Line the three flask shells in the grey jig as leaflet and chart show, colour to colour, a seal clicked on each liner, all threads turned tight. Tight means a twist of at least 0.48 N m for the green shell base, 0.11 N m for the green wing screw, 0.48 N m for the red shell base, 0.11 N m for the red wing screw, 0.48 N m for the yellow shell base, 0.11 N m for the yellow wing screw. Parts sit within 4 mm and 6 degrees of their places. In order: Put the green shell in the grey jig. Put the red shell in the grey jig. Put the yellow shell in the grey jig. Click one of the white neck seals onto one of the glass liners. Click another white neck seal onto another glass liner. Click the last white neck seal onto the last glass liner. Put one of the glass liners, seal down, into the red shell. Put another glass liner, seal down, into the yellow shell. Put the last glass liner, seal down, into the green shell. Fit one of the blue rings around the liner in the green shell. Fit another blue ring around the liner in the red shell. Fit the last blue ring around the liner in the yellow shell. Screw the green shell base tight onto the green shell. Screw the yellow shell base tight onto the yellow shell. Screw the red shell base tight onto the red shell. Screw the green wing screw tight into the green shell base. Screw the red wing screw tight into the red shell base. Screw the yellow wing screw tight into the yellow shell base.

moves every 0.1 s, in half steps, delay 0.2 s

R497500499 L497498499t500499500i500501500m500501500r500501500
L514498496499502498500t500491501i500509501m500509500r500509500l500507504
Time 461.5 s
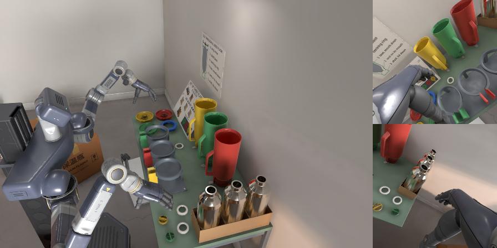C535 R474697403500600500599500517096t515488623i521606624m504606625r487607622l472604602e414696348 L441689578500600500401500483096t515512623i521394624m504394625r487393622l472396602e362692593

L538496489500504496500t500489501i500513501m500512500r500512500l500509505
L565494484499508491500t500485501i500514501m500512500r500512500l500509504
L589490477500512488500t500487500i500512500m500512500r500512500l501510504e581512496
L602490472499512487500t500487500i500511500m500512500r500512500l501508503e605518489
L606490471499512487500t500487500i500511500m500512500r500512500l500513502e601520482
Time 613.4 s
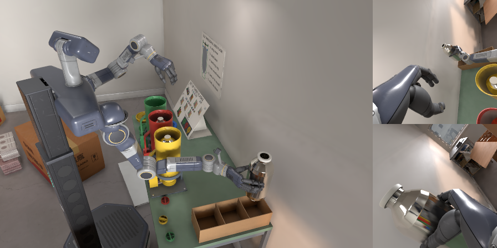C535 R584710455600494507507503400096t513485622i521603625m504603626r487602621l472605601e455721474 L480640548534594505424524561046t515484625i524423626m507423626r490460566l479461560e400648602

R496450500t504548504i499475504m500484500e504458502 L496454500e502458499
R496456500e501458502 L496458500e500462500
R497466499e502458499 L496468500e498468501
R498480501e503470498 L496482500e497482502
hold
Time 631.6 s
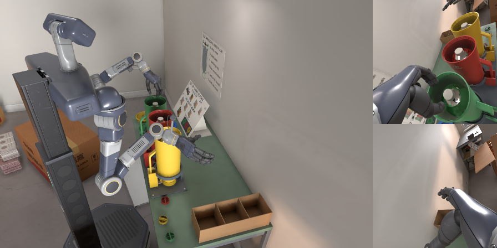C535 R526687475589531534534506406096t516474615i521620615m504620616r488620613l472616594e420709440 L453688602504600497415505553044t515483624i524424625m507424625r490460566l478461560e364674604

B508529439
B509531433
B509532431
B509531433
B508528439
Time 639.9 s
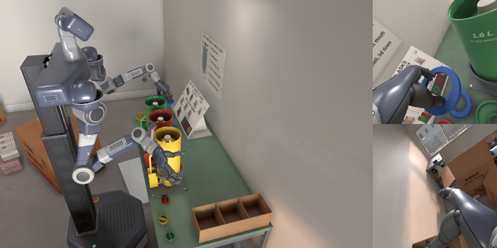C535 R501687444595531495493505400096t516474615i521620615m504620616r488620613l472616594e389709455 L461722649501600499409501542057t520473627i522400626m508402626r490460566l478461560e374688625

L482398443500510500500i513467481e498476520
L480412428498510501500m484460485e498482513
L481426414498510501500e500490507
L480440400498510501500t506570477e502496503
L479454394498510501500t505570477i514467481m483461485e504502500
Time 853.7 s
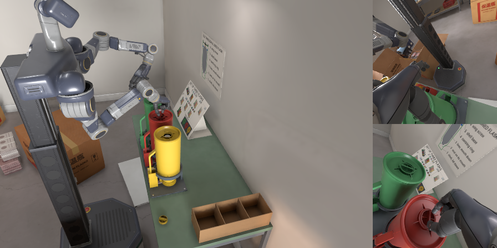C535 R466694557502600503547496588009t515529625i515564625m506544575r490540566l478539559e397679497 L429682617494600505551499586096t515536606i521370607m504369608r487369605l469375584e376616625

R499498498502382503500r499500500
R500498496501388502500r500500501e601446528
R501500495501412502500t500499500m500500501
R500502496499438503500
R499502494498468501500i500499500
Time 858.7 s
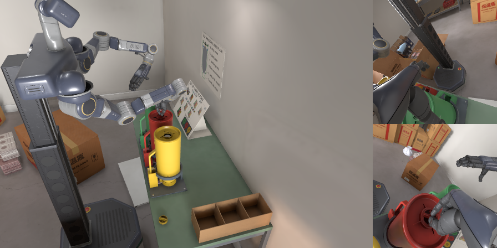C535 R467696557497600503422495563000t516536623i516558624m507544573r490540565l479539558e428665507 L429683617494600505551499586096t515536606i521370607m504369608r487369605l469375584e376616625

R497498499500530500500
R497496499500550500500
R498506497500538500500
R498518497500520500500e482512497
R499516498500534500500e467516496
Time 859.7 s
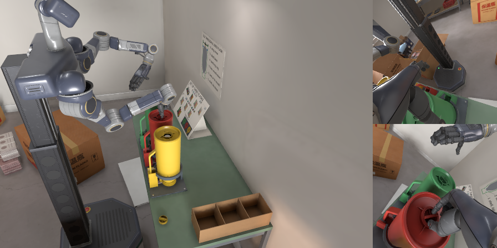C535 R467698558499600504480496598006t514532624i516561625m507544574r490540566l478539559e411674503 L429682617493600505551499586096t515536606i521370607m504369608r487369605l469375584e376616625

R498504497499614498500e422508479
R499504498499610498500t503500500
R498504501499608498500i500499500
R498504501499606498500
R498504501499608498500i500499499
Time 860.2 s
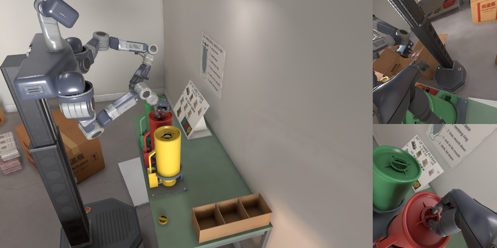C535 R467698557502600503576497565006t514532624i515563626m507544574r490540566l478539559e389679497 L429683617493600505551499586096t515536606i521370607m504369608r487369605l469375584e376616625

R498504501499612498500
R500504500497614499500t502500501
R500504500497616499500
R502502499499608498500e569418568
R502504496499590498500
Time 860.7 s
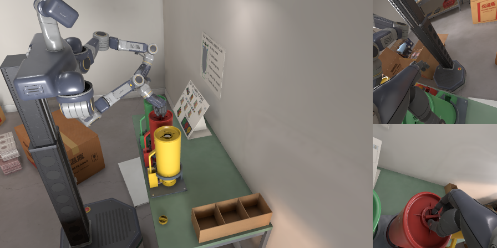C535 R466698557503600499595497468005t515532624i515561625m507544574r490540566l478539559e387666509 L429682617494600505551499586096t515536606i521370607m504369608r487369605l469375584e376616625

R500500496497550499500t502497500i500502500
R499496494497496499500t502496500
R499492494500448500500
R495486496501414502500t500498500e432556457
R496484498500394500500t499500500e434562444
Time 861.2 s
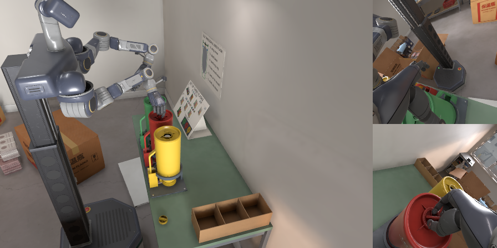C535 R467698558502600497562496422007t516531625i516562625m507544574r490540566l478539559e398653519 L429683617493600505551499586096t515536606i521370607m504369608r487369605l469375584e376616625

R498488497501388497500t498501500e450562439
R500492496502390499500
R501494495500392500500
R501498495500394500500
R500500496502394499500
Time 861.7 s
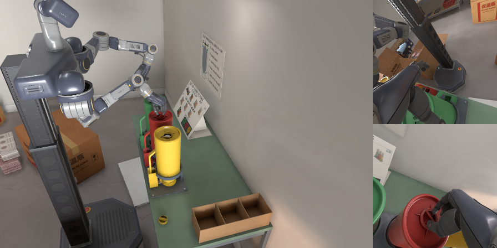C535 R466695558503600501600497504009t516529625i516563625m507544574r490540566l478539559e383670505 L429682617494600505551499586096t515536606i521370607m504369608r487369605l469375584e376616625

R498500497502394499500
R501498497501390502500e565506512
R501500497501386502500t499502500i500499501
R501500497503382501500t499507498i500496499e595478534
R501500497501382502500t500516495i502487496m500500497r500500497l500500498
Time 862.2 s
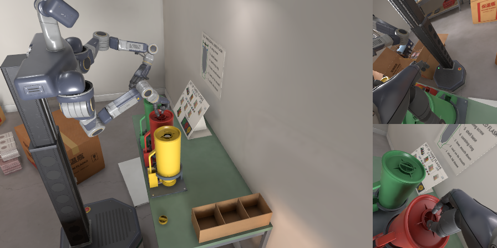C535 R466695557502600503549497587009t516530625i516563625m507544574r490540566l478539559e393677500 L429682617494600505551499586096t515536606i521370607m504369608r487369605l469375584e376616625

R501498497501382502500t499501500i500499500m499500500r499500500l501500500
R502498496501384502500t498496501i499504501r500500501e608448524
R501502495500406504500m500500502l500500501
R499504494499436503500i499504501
R498502492500466500500t500499500
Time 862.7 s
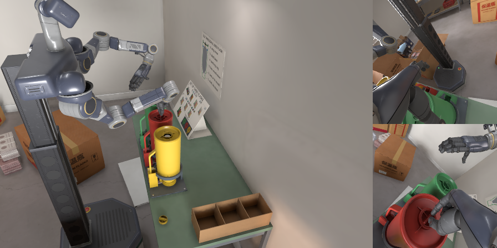C535 R467695558499600504445496584000t515536624i516558625m506544574r490540565l479539559e419668507 L429682617494600505551499586096t515536606i521370607m504369608r487369605l469375584e376616625

hold
R498498497
hold
hold
R501506497498494501500
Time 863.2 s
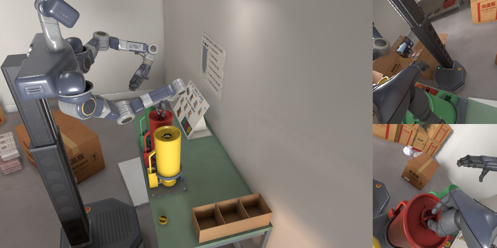C535 R467696557497600503422496563006t515532624i515562625m506544575r490540566l478539559e427664508 L429682617494600505551499586096t515536606i521370607m504369608r487369605l469375584e376616625

R499514498498492501500
R499512498500514500500
R498506497500542500500
R496502498500576500500e435536492
R496502498500604500500t501499501
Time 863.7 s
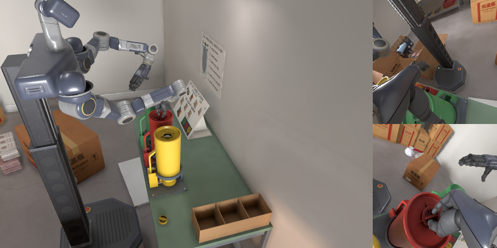C535 R467698558496600502424496564005t515533624i515562626m506544575r490540566l478539559e427665507 L429683617493600505551499586096t515536606i521370607m504369608r487369605l469375584e376616625

R497502495500616500500e397546475
R497502495500618500500i500499500
R498504497499618498500e401530466
R498504497499618498500
R498502497500612500500
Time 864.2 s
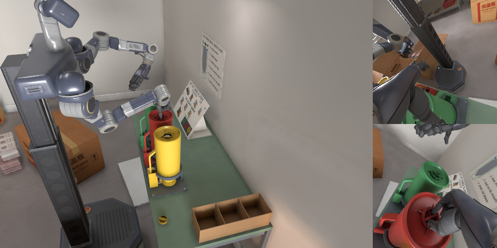C535 R466698557499600504505496600006t514532625i515562626m506544575r490540566l478539559e403676502 L429682617494600505551499586096t515536606i521370607m504369608r487369605l469375584e376616625

R499502498499606498500t502499500e438486497
R499502498499604498500
R497502499499604498500
R497502499499604498500t501499500
R498502501499608498500
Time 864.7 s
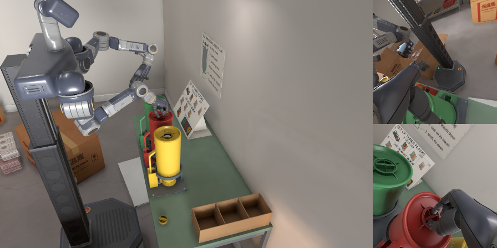C535 R466699557502600502588497547006t515532625i515562626m506544575r490540566l478539559e384675499 L429682617494600505551499586096t515536606i521370607m504369608r487369605l469375584e376616625

R500502500497612499500
R502502499497616499500
R502502499498610497500
R501500497498588497500e576430550
R500500496498554501500t501497501i500502500
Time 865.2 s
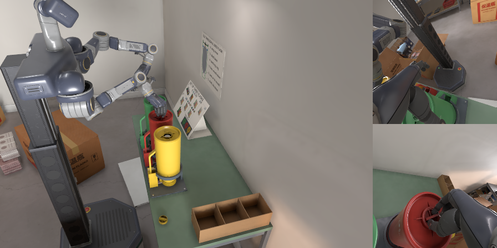C535 R466699558502600499586498449006t515532624i515561626m506544574r490540566l478539559e390660514 L429682617494600505551499586096t515536606i521370607m504369608r487369605l469375584e376616625

R500498496498504501500
R497492495500458500500
R495488496501422502500t501497500e431554462
R495484496500398500500t500499500i500503500e425562449
R497486495502390499500t499500500i499501500e437562442
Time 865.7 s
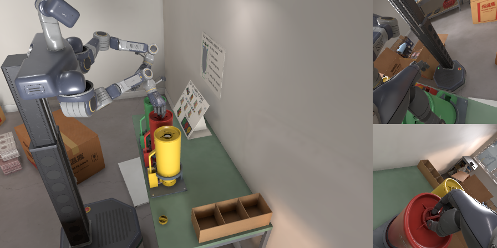C535 R467698558502600497568496427008t516530625i516562625m506544575r490540566l478539559e396654518 L429683617493600505551499586096t515536606i521370607m504369608r487369605l469375584e376616625

R500490496502390499500t499501500e459556443
R502494496502392499500e481546453
R501498497502396499500
R500500496502398499500
R500500496500400500500
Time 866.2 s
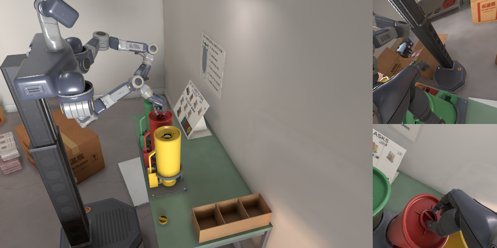C535 R466696558503600501598497518009t515529625i515564626m506544575r490540566l478539559e382670504 L429682617494600505551499586096t515536606i521370607m504369608r487369605l469375584e376616625

R500498496500396500500
R498500497501388502500e576500518
R499500498501384502500t500504499i500497499
R499500498501382502500t500509498i501492498m500500498r500500498l501500499e602474535
R500500496502382503500m500500497r500500497l501500498
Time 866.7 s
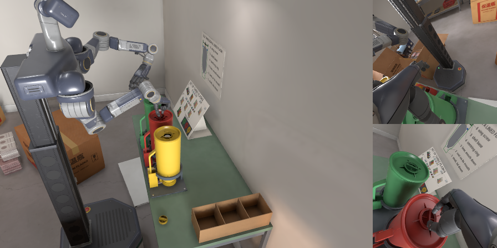C535 R467695557502600503539497592009t515529625i515564626m506544575r490540566l478539559e394675502 L429682617494600505551499586096t515536606i521370607m504369608r487369605l469375584e376616625

R501500497502382503500t500507498i501494498m500500497l501500497
R500500496501394502500t500495501i499504501m500500502r500500501l500500501e598452516
R499502494499422503500i499506502m500500502
R499502494499452503500
R499502494501478502500t500498501
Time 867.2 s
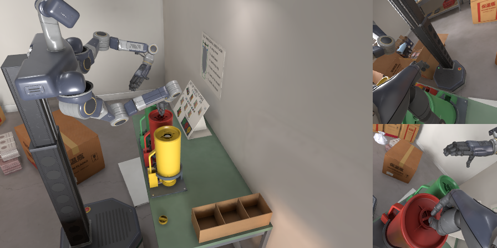C535 R467696558498600503438496579000t515538623i516556623m507544572r490540564l479539557e421666508 L429683617494600505551499586096t515536606i521370607m504369608r487369605l469375584e376616625

hold
hold
hold
R498508497499508498500
R498516497499520498500
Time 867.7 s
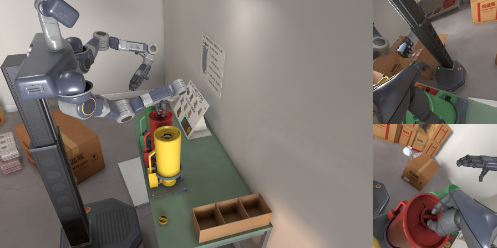C535 R467696557496600503422495563006t515532625i515562625m507544574r490540566l479539559e426663509 L429682617494600505551499586096t515536606i521370607m504369608r487369605l469375584e376616625

R499512494500542500500
R499504491500562500500
R500502488500578500500e432532492
R502500487500588500500t500498500
R502500487500590500500
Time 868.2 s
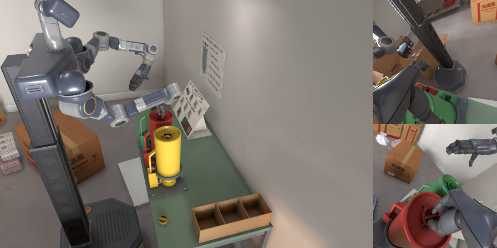C535 R467699557498600504451496587005t515533624i515562626m507544574r490540566l479539559e419669507 L429683617493600505551499586096t515536606i521370607m504369608r487369605l469375584e376616625

R504500488499592498500t501497500e422526474
R503500489497592499500e423518476
R502500492500590500500e427512476
R501502495500590500500
R498500497499592498500t501497501
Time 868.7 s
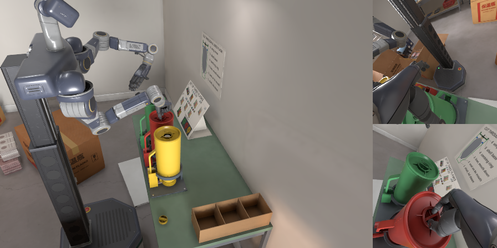C535 R468699555501600503534496594005t515533624i516562626m507544574r490540566l479539559e398676501 L429683617494600505551499586096t515536606i521370607m504369608r487369605l469375584e376616625

R496500500499592498500
R497500502499590498500e456470519
R499502503500590500500
R500502504500588500500i499501500
R501500502499572498500
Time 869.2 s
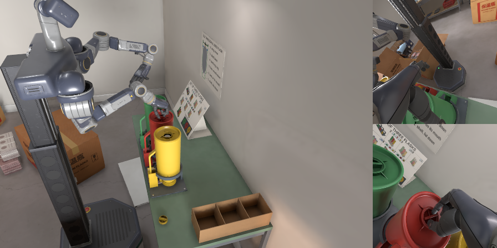C535 R468699555503600501593496537006t515531624i516561625m507544574r490540566l479539559e382674500 L429683617494600505551499586096t515536606i521370607m504369608r487369605l469375584e376616625

R502500499499552498500
R501500497500530500500
Ri499502500
Rt500501500
hold
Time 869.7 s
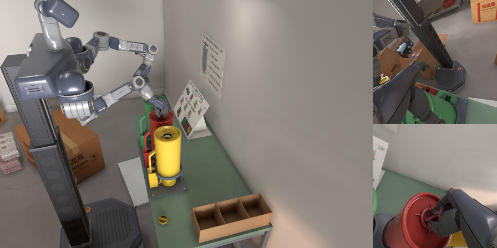C535 R468699556504600500599496488007t515530625i516560625m507544574r490540566l479539559e382667507 L429683617493600505551499586096t515536606i521370607m504369608r487369605l469375584e376616625

R501500497498504501500i499503501
R501502497498522501500t500501500
R501502497500544500500
R502502496500560500500e529462536
R504502495500564500500
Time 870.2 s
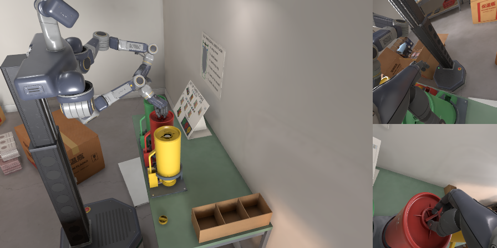C535 R468699556504600499597496476006t514531624i515562625m507544574r490540566l479539559e383665508 L429682617494600505551499586096t515536606i521370607m504369608r487369605l469375584e376616625

R502502496500558500500t502500500
R502502496499546498500
R501502495500526500500
hold
Ri499504501
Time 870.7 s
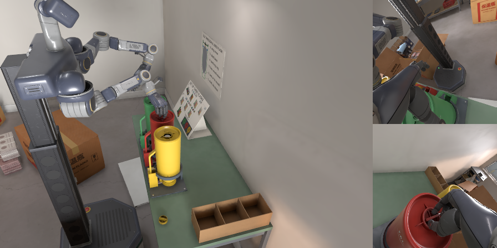C535 R469699556503600497574495433006t514531624i516561625m507544574r490540566l479539559e392656517 L429683617494600505551499586096t515536606i521370607m504369608r487369605l469375584e376616625

hold
R501502495500504500500t502501500i499505501
R501502495500522500500
R503502493500544500500
R505502492500558500500t502501500
R505502492500562500500i498505501
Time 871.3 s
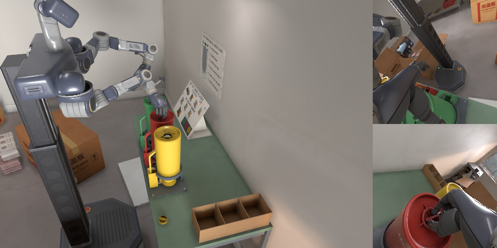C535 R469699556503600497569496427006t515531625i516561625m507544574r490540566l479539559e395654518 L428682617494600505551499586096t515536606i521370607m504369608r487369605l469375584e376616625

R502502492500556500500i499505501
R502502492501544502500
R500500493501526502500
Rt505501500i499505501
hold
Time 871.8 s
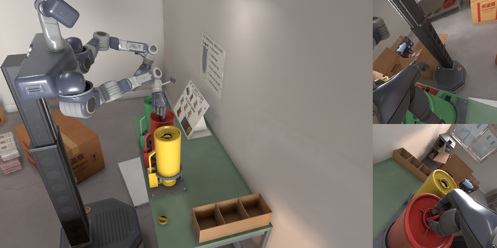C535 R469699555502600496526495404006t513532624i515561625m507544574r490540566l479539559e413644523 L429683617494600505551499586096t515536606i521370607m504369608r487369605l469375584e376616625

hold
R492504498501472502500e461514500
R487504501501444502500
R484502505500434500500i499504500
R487500505499438498500t500497500i499505500
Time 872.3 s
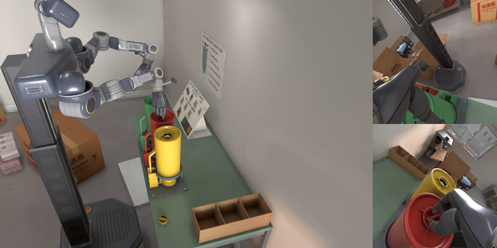C535 R469699555501600496530496405005t516533624i515563626m507544574r490540566l479539559e411644523 L429682617493600505551499586096t515536606i521370607m504369608r487369605l469375584e376616625

R493492504499460498500t499496500
R498480501t499496500
R500460500t498496501i499502500e493480509
R499448498t498499500i500500499
R496464498t498500500i500497499
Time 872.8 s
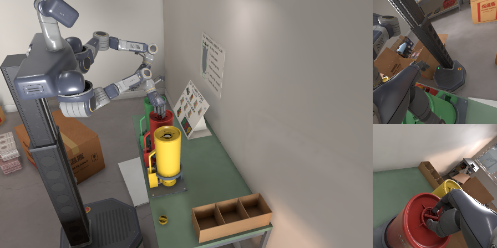C535 R467697557503600496566495425010t518531624i515567626m507544574r490540566l479539559e396652519 L429682617494600505551499586096t515536606i521370607m504369608r487369605l469375584e376616625

Ri501497500
R498498497
hold
R499504498500494500500t500502500i500497500
R494522501501470502500t500508498i500491498
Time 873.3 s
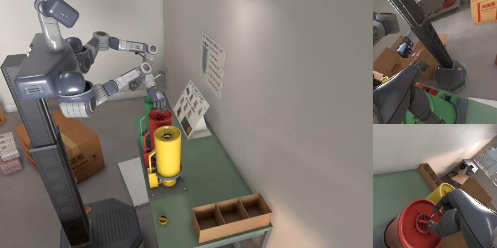C535 R467690557503600496566495425010t515530624i515565626m507544574r490540566l479539559e394649521 L429682617494600505551499586096t515536606i521370607m504369608r487369605l469375584e376616625

R489540504501440502500t500502500i500498500
R489530502503412501500t500508498i501491497m500500499r500500499l500500499e437564449
R495510499502394499500t500497501i500503501m500500501r500500501l500500501e437562442
R500498496502392499500
R501498495502396499500r500500501l500500501
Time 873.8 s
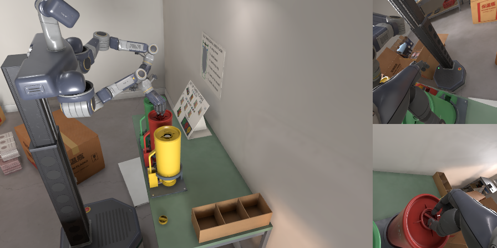C535 R465696559502600498591497458002t515534624i516559625m507544574r490540566l479539559e385659514 L429683617493600505551499586096t515536606i521370607m504369608r487369605l469375584e376616625

R501498495502398499500
R500498496502400499500
R501498497502402499500
R501500497500398500500e557514506
R498500497501392502500
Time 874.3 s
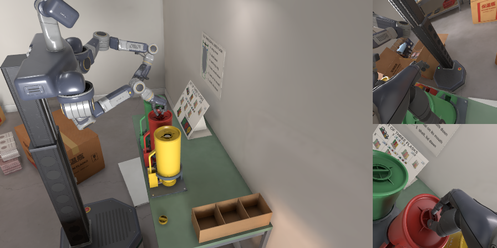C535 R465696558503600502585496552006t515532624i516561626m507544575r490540567l478539560e381671502 L429682617493600505551499586096t515536606i521370607m504369608r487369605l469375584e376616625

R498500497501388502500t499500500e591492527
R501500497501388502500
R501500497502404503500
R500500496502426503500
R497510495501460502500e537486508
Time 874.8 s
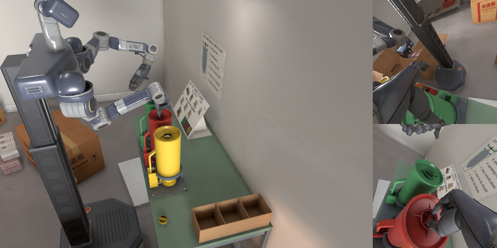C535 R465696558501600503501497600006t515532624i516561626m507544575r490540567l478539560e401672506 L429683617494600505551499586096t515536606i521370607m504369608r487369605l469375584e376616625

R496520493501494502500
R488514491500526500500
R481504488500550500500
R479498489500564500500e428522478
R483498491500572500500e426518477
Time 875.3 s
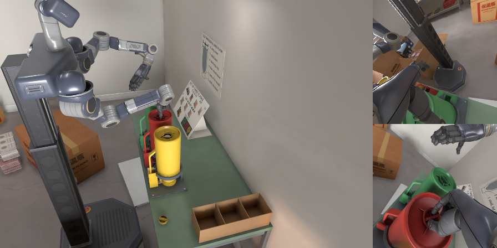C535 R465699558499600504476496597005t514532624i516561626m507544575r490540567l478539560e407671507 L429683617494600505551499586096t515536606i521370607m504369608r487369605l469375584e376616625

R488500496500574500500t503499501e429512475
R493500497500572500500t504499501i499500500e438506479
R496500500500558500500t505499501
R497500499500540500500t506499501
R497500499500522500500t508499500
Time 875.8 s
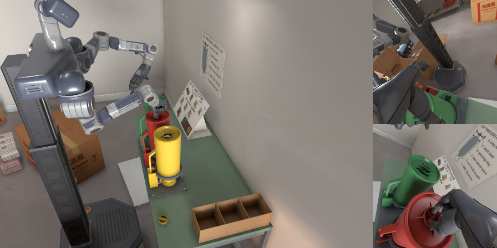C535 R462699557502600504539495592006t511532624i516562626m507544575r490540567l478539560e388675500 L429683617494600505551499586096t515536606i521370607m504369608r487369605l469375584e376616625

Rt509499500i499500499
Rt510499500
R498500497t511499501
R498500497500506500500t512499501
R496500498500526500500t508501500m500500499
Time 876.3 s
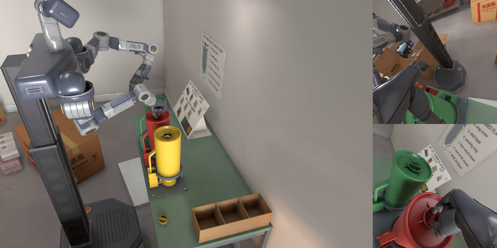C535 R462699557503600504555495583006t511532624i516561625m507544575r490540567l478539560e384675499 L429683617493600505551499586096t515536606i521370607m504369608r487369605l469375584e376616625

R497500499500542500500t505507498i501494498m500500498r500500498l501500498
R497500499500546500500t505512497i502489497m500500497r500500497l501500497
R499500498500540500500t506514496i502488496m500500497e476482507
R499498498500524500500t507516495i501485495m500500497r500500497l501500497
Rt507511497i500490497m500500497r500500497
